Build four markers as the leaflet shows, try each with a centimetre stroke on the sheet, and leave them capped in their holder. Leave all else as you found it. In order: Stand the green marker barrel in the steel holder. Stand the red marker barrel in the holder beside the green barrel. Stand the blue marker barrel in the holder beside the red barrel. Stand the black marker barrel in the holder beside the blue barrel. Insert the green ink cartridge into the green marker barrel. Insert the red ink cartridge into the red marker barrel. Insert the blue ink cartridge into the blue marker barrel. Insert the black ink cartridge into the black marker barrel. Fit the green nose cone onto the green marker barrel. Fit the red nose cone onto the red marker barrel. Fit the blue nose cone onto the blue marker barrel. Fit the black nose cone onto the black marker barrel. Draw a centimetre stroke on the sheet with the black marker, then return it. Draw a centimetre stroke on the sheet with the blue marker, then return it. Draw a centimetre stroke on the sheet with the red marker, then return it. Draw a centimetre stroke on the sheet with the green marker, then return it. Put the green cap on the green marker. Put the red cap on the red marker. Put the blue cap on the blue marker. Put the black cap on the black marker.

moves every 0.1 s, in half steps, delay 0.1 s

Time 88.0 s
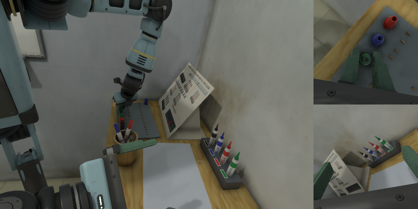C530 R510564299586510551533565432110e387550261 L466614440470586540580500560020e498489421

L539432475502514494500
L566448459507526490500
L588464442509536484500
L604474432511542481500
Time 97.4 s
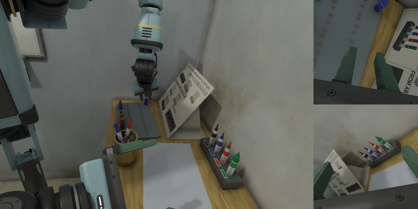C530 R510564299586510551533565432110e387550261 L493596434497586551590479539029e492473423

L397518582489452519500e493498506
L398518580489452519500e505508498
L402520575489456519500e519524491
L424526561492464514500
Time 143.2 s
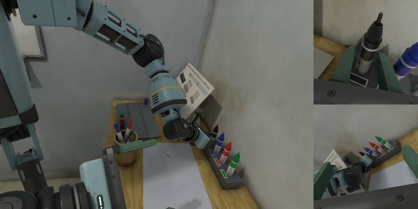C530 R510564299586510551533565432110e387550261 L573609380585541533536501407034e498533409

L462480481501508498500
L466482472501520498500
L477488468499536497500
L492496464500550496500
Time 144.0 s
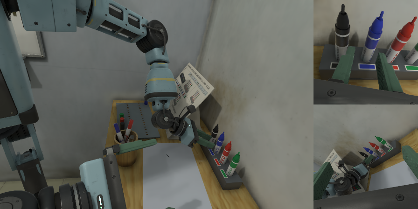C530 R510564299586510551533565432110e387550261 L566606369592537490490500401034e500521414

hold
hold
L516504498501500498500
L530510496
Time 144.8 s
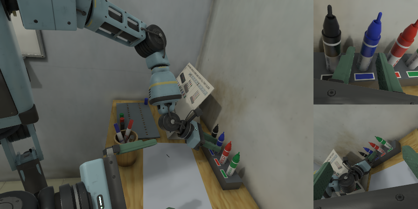C530 R510564299586510551533565432110e387550261 L573609368593536489488501401034e499526413

L512502498
L506504501500500500466
L503502499
hold
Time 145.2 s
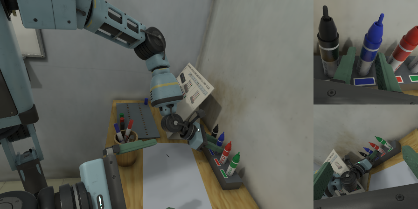C530 R510564299586510551533565432110e387550261 L576609367593536489488501401021e499528412

hold
L500496500
L500476500
L500452500
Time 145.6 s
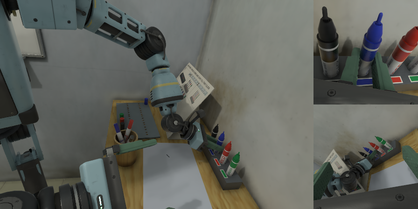C530 R510564299586510551533565432110e387550261 L576609367593536489488501401020e499528412

L500436500
L498428499497500501500
L498426499493500501500
L497424497486498503500
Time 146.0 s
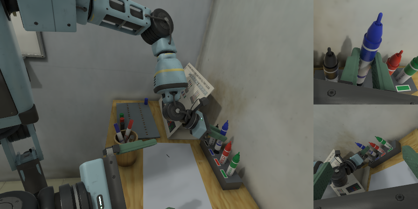C530 R510564299586510551533565432110e387550261 L575595368592537489488499401020e504513412

L492414494470494509500
L482404490452490514500
L472418488433484523500
L466446488418480532500
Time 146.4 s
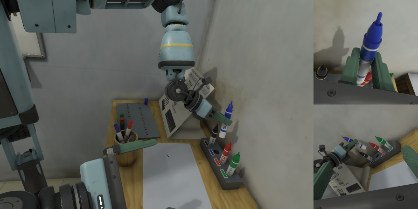C530 R510564299586510551533565432110e387550261 L572576366590540483495472404020e509486404

L462470486412478538500
L461484483412476543500
L458494482413476545500
L454502480413474545500
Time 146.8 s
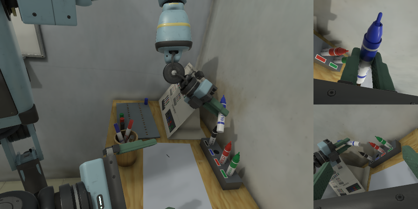C530 R510564299586510551533565432110e387550261 L563570362580551467530420449020e504471407

L449512478415474550500
L447522477420474555500
L442534477426472560500
L439546476431474564500
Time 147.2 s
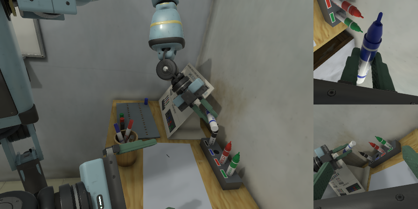C530 R510564299586510551533565432110e387550261 L551574357567555451567426508020e500474415

L440564476438476563500
L443578480443476562500
L453588482454480552500
L469592486469486537500
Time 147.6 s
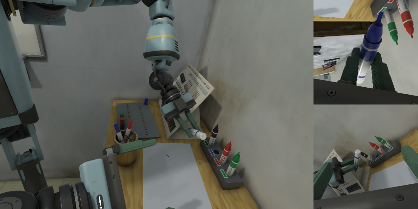C530 R510564299586510551533565432110e387550261 L539590353552558437585471544020e502487417

L483596493482490521500
L494598499491492511500
L499584502495494507500
L499562502498496504500
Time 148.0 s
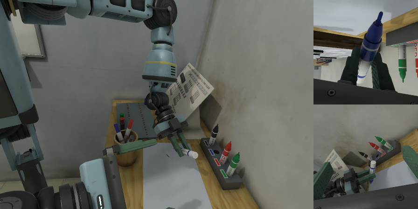C530 R510564299586510551533565432110e387550261 L537608352549557434585485550020e505501413

L500534500499498502500
L500512500
hold
hold
L500508500500500500508
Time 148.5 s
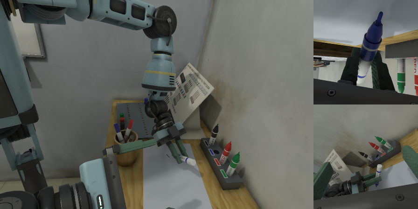C530 R510564299586510551533565432110e387550261 L537615352549557434585486551020e506509410

L502518501
L500518500
L500512500
L503506497
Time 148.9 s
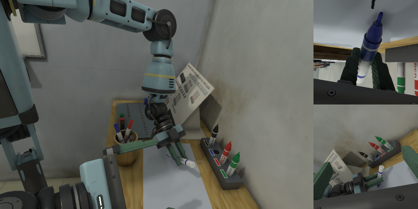C530 R510564299586510551533565432110e387550261 L537617352549557434585486551020e506512409

L508502492
L510502487
L510502487
L509502489
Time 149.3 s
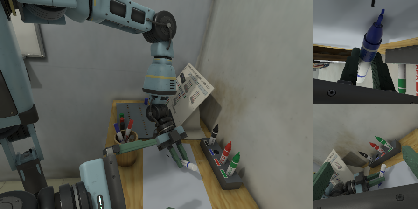C530 R510564299586510551533565432110e387550261 L539618350549557434585486551020e506513409

L508500491
L505494493
L502482496
L497462501501500498500
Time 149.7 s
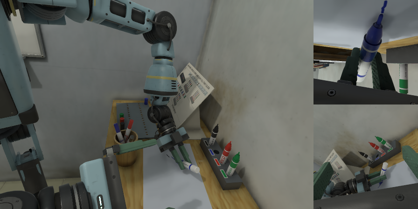C530 R510564299586510551533565432110e387550261 L540618348549557434585486551020e506513408

L495442507502502496500
L493412512504504495500
L495388515508508491500
L509378519521512476500
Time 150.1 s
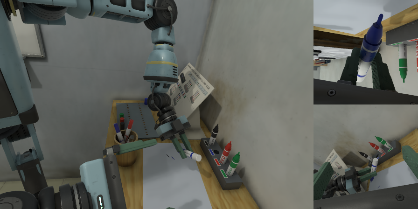C530 R510564299586510551533565432110e387550261 L539599351550558435585480548020e504495414

L525384522534518462500
L542402523546522450500
L553424523553524442500
L560442524560526441500
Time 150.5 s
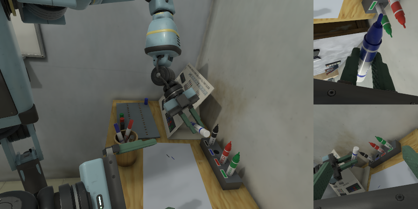C530 R510564299586510551533565432110e387550261 L547578356561558445577440522020e499477416

L561454524567526440500
L558468523573528442500
L552480520574528449500
L547490518576526456500
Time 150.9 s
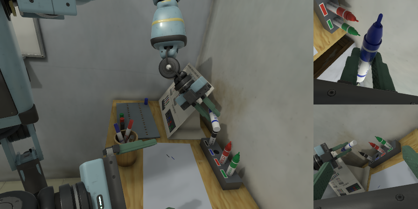C530 R510564299586510551533565432110e387550261 L559570361574554460545416470020e501471411

L542498518577524459500
L539506517578526462500
L537510516579526464500
L537522516580524465500
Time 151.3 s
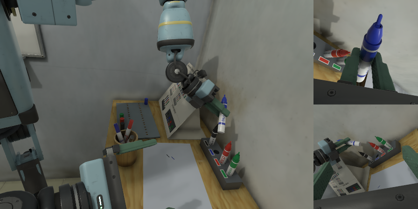C530 R510564299586510551533565432110e387550261 L567571364582551474517435426020e505471405

L538536514580524467500e526556481
L530558511570520474500
L520576509555514483500
L514578508540510489500
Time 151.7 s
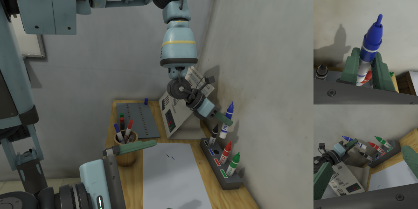C530 R510564299586510551533565432110e387551260 L575583367589543487492487401020e510489403

L508576506527506494500
L503564503514504497500e466606548
L500552500e466586533
L498534499e477554518
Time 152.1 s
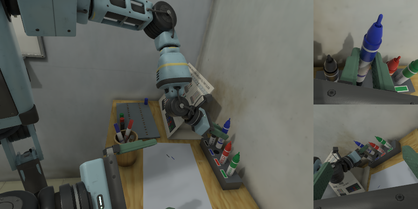C530 R510564299586510551533565432110e387550261 L576597368590542491489501401020e504511413

L499514493e491522505
Le501502498
hold
hold
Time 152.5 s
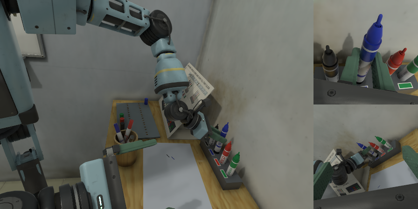C530 R510564299586510551533565432110e387550261 L576599367590542490488500401020e503514413

hold
hold
L500506500501500498490
L500514500502500496500
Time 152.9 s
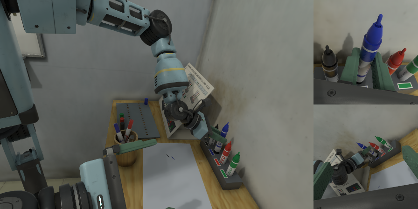C530 R510564299586510551533565432110e387550261 L576599367590542490488501401020e502515414

L500516500
L500512500
L498512499
L500516500
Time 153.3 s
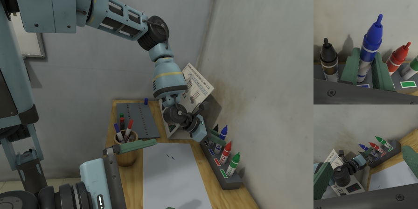C530 R510564299586510551533565432110e387550261 L576602367591541490488501401020e501519414

L500524500
L500530500
L500530500
L500524500
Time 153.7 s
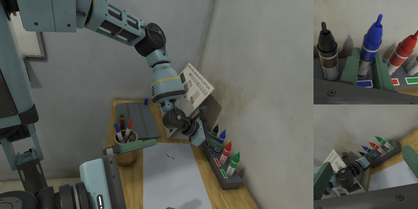C530 R510564299586510551533565432110e387550261 L576607367591541490488501401020e498525414

L500514500
L500504500
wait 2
L500500500500500500514
hold
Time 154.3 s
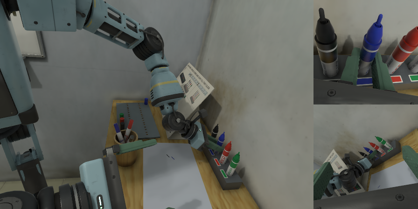C530 R510564299586510551533565432110e387550261 L576610367591541490488501401020e497528414

hold
hold
L487494501
L463484504
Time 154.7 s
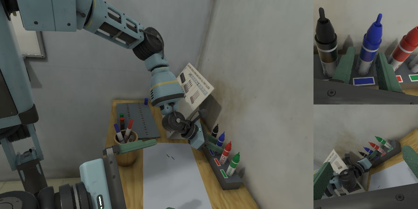C530 R510564299586510551533565432110e387550261 L576610367591541490488501401034e497528414

L456480492
L467484466499500497500
L483492449498500495500
L495498446499500493500
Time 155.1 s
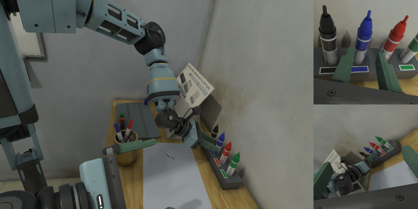C530 R510564299586510551533565432110e387550261 L568606363591540490488501401034e497527415

L500500459
L502500481499500497500
hold
hold
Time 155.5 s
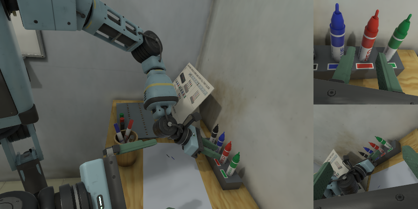C530 R510564299586510551533565432110e387550261 L568606356592537489488500401034e496532413

L516506498
L530512496
L532514496
L529512497
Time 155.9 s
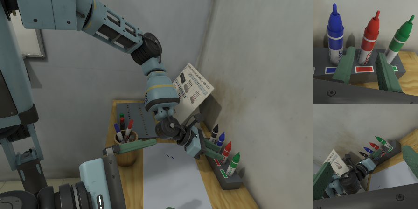C530 R510564299586510551533565432110e387550261 L571607356592537489488500401034e496534412

L522508499
L516506498
L512504498
L507504499500502500466
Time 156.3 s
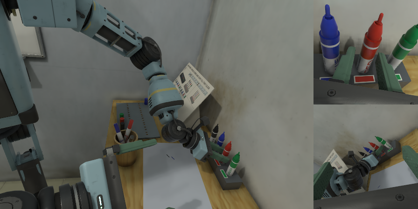C530 R510564299586510551533565432110e387550261 L576609355592537489488500401034e495537409

hold
L500500500500500500500
hold
L500496500
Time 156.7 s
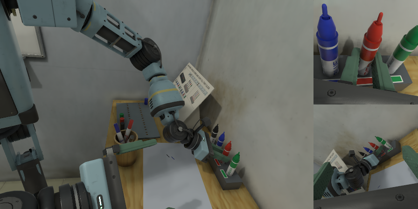C530 R510564299586510551533565432110e387550261 L577610355592537489488500401020e495537409

L500474500
L500448500
L500434500
L500428500
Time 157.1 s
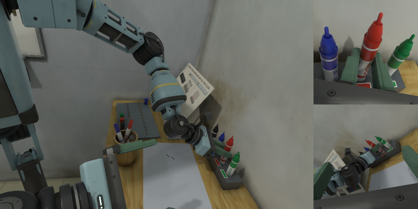C530 R510564299586510551533565432110e387550261 L577602355592537488488500401020e497532411

L498424499493500501500
L494420498486500503500
L488422493475500507500
L484422487465500511500
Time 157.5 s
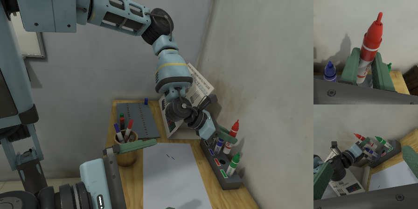C530 R510564299586510551533565432110e387550261 L576586355592537486488493401020e504513412

Re500502500 L478430486455498518500e529354443
L467446486442496527500
L459460484429494537500
L453476482425496542500
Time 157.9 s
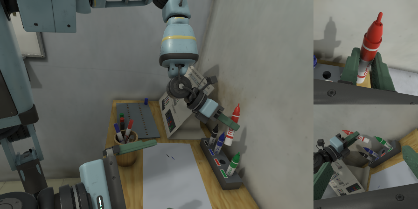C530 R510564299586510551533565432110e387550261 L569572351584545470497449414020e509479402

L452486479426496544500
L451496477429496548500
L448506475433496549500
L445512476438496552500
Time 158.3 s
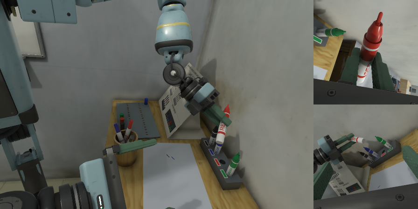C530 R510564299586510551533565432110e387550262 L558570346569549447523416452020e504475409

L440522476446498555500e491514520
L439532476451500557500
L439538476457500560500
L437552475460500561500
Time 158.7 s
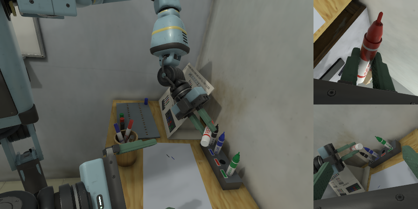C530 R510564299586510551533565432110e387550262 L545576341549551429559421483020e503480413

L434568476464502563500
L442582479469502556500
L458590486479500543500
L474596491485498529500
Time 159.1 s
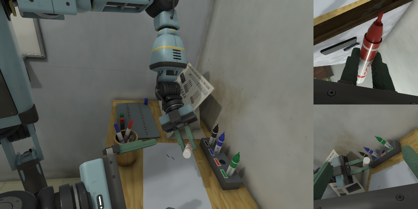C530 R510564299586510551533565432110e387550262 L533593337528549418586448498020e506496412

L489600495493496517500
L496592498496496509500
L500570500
L499546502501498503500
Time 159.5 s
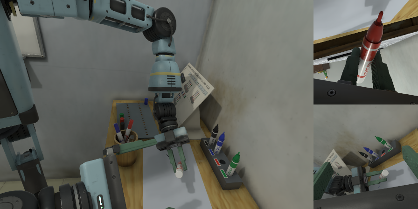C530 R510564299586510551533565432110e387550261 L531612336525548416590456502020e505514409

L501520503
hold
hold
L500508500500500500508
